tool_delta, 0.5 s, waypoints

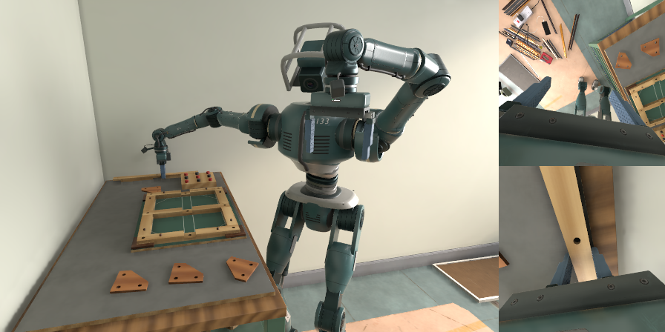R -448 502 1581, 0 100 0, -22 0 98, 36. L 185 163 675, 0 100 0, -85 0 53, 110. Base. Camera 529, 0 28 96, 100 1 0

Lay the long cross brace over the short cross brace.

R500498480499500500465 L500500501 B500500500
